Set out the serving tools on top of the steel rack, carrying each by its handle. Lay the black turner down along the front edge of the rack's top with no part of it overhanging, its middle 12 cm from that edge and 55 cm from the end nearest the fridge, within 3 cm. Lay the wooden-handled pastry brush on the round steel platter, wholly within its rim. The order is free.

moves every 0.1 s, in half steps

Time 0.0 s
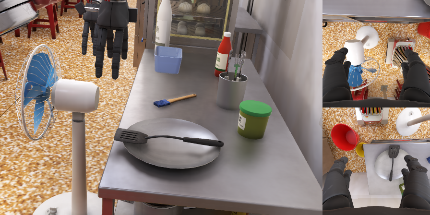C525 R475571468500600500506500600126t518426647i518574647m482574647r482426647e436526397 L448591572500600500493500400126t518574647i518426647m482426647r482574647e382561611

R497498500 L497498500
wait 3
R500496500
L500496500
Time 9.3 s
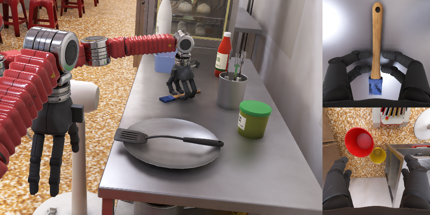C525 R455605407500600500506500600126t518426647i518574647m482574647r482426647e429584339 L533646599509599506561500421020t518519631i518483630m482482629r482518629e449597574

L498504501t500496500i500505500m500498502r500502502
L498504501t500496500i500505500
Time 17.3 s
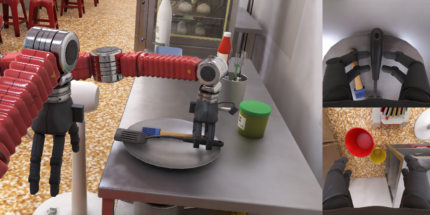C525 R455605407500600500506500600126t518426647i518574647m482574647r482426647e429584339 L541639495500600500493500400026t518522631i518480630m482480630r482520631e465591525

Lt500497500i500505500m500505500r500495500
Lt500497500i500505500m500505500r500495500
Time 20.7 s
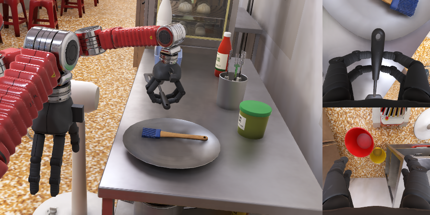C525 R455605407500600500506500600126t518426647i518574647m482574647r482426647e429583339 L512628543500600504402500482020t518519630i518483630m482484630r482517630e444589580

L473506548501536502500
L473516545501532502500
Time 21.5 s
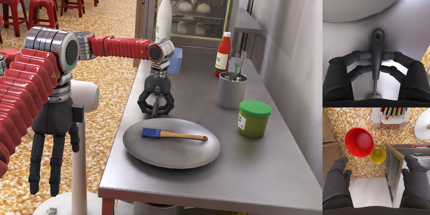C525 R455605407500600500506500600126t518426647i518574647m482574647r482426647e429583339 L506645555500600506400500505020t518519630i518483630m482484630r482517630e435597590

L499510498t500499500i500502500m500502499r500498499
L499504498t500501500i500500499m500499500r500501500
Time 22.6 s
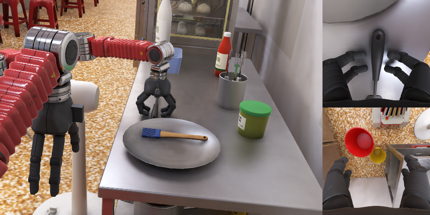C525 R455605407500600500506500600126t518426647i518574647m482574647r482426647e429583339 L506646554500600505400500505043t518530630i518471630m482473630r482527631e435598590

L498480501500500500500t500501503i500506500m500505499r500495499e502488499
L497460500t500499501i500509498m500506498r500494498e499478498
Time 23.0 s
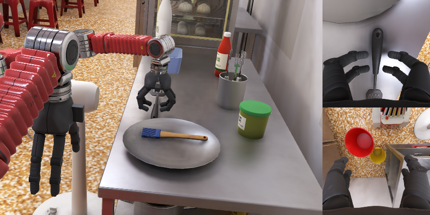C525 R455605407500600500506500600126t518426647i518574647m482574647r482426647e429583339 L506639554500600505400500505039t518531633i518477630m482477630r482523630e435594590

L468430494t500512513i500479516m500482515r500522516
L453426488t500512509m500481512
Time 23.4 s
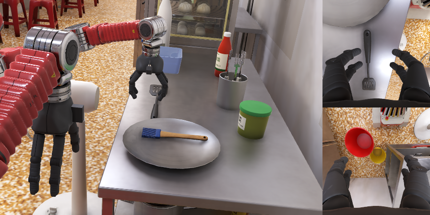C525 R455605407500600500506500600126t518426647i518574647m482574647r482426647e429584339 L496623552501600506400500505073t518545647i518456646m482456646r482544646e431590592

L443440486e471460512
L455454491e475466508
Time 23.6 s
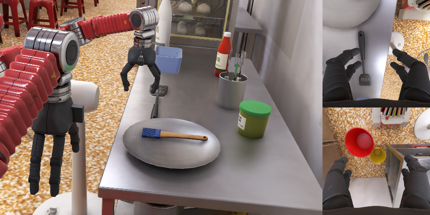C525 R455605407500600500506500600126t518426647i518574647m482574647r482426647e429583339 L490617551501600506400500505075t518545647i518454647m482454647r482546647e428585594

L475474495
hold
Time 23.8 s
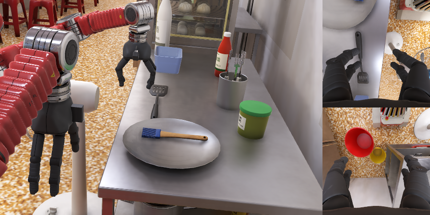C525 R455605407500600500506500600126t518426647i518574647m482574647r482426647e429583339 L487614550501600506400500505075t518545647i518454647m482454647r482546647e426583594

hold
hold
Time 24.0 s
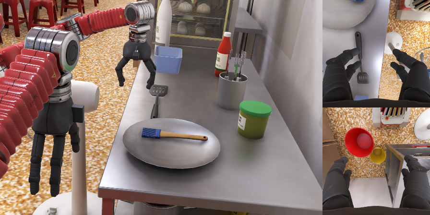C525 R455605407500600500506500600126t518426647i518574647m482574647r482426647e429583339 L487614550500600506400500505075t518545647i518454647m482454647r482546647e426583594

L497496500
hold
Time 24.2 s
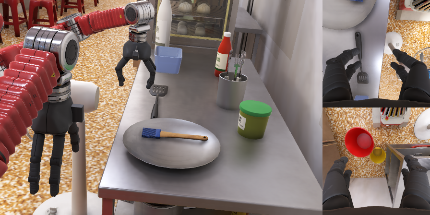C525 R455605407500600500506500600126t518426647i518574647m482574647r482426647e429583339 L487614550500600506400500505075t518545647i518454647m482454647r482546647e426583594

hold
hold
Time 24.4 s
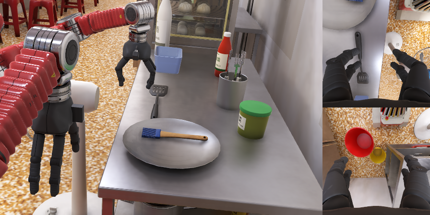C525 R455605407500600500506500600126t518426647i518574647m482574647r482426647e429583339 L487614550500600506400500505075t518545647i518454647m482454647r482546647e426583594

hold
hold
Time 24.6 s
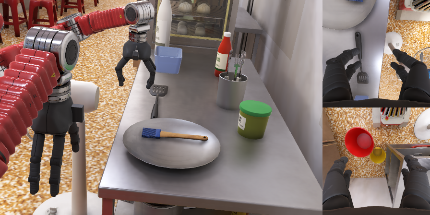C525 R455605407500600500506500600126t518426647i518574647m482574647r482426647e429583339 L487614550500600506400500505075t518545647i518454647m482454647r482546647e426583594

hold
hold
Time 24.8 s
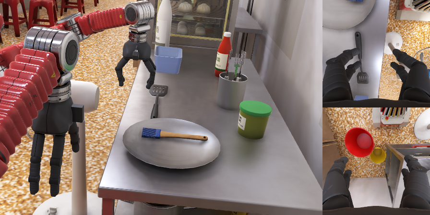C525 R455605407500600500506500600126t518426647i518574647m482574647r482426647e429583339 L487614550500600506400500505075t518545647i518454647m482454647r482546647e426583594

done
